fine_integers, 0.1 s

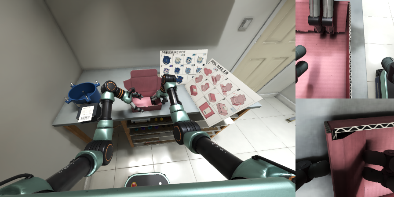R 615 -107 814, -1 22 -98, -6 97 22, 36, tips 0 -25 129, 12 28 130, -12 28 130. L 563 21 889, 4 -74 -68, -100 -6 0, 100, tips 0 59 146, 12 -59 147, -12 -58 147. Base. Head -3 48. Camera 133 -4 1421, 67 -3 -75, -5 -100 0
61482,-10716,81437,-1000,31202,3453,3641,0,-2519,12879,1152,2833,13023,-1151,2832,13017,56314,2052,88947,17863,-16884,7826,9991,0,5875,14557,1151,-5850,14685,-1152,-5803,14696,0,0,0,-514,8386

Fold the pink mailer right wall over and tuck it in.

61502,-10611,81619,-998,31235,3319,1932,0,-2126,12778,1152,2450,12926,-1151,2456,12921,57167,1170,89893,17228,-16513,8192,10071,0,5958,14560,1152,-5893,14690,-1152,-5824,14707,5,-4,0,-505,8385
